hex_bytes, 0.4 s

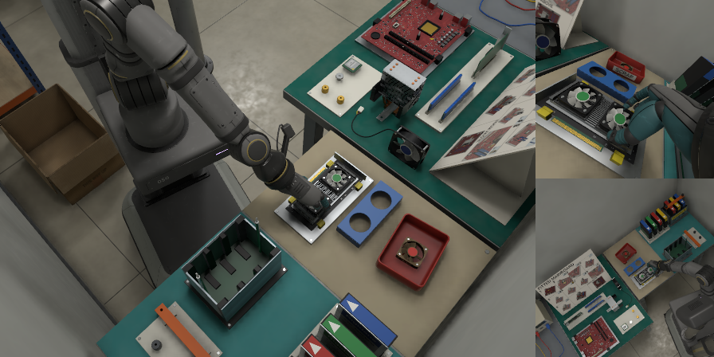R 72 881 449, 24 94 24, 71 0 -71, 30, tips 12 10 104, 12 67 105, 6 38 53. Base. Camera 924, -3 87 49, 100 3 0

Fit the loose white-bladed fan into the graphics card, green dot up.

7F97F3807800800800D35800800800800800800800800800800800800
